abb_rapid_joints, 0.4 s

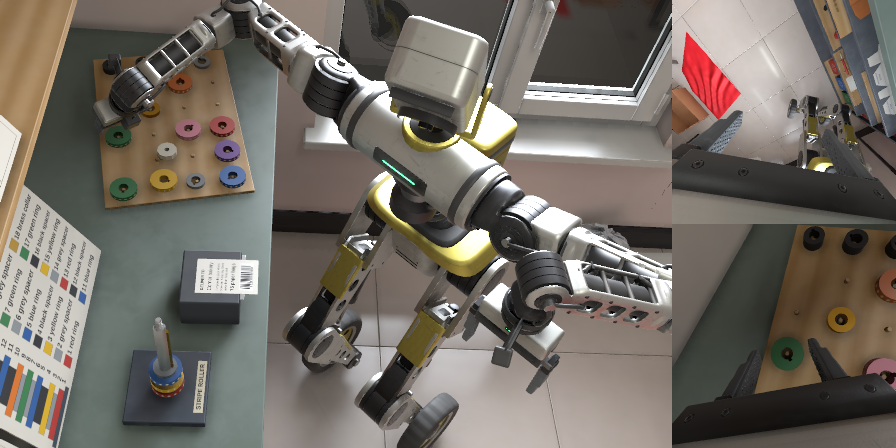R joints 112 104 -119 107 -127 92 104, 275 -619 66, -8 -51 -86, -99 14 0, 65. L joints 12 105 23 125 124 -108 43, 260 338 285, 0 0 -100, 0 -100 0, 110. Torso joints 353. Base. Camera 916 490 1323, -49 -37 -78, -69 72 9
T_ROB_R: MoveAbsJ [111.8,103.7,-119.0,106.6,-127.4,91.5,103.7], vmax, fine, tool0;
T_ROB_R: g_MoveTo 65.4;
T_ROB_L: MoveAbsJ [12.2,104.8,23.3,125.4,124.1,-108.5,42.7], vmax, fine, tool0;
T_ROB_L: g_MoveTo 110.0;
Set_torso [352.6];
Set_base [0.0,0.0,0.0];

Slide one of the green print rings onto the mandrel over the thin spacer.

T_ROB_R: MoveAbsJ [111.5,103.8,-118.9,105.6,-127.4,91.1,103.5], vmax, fine, tool0;
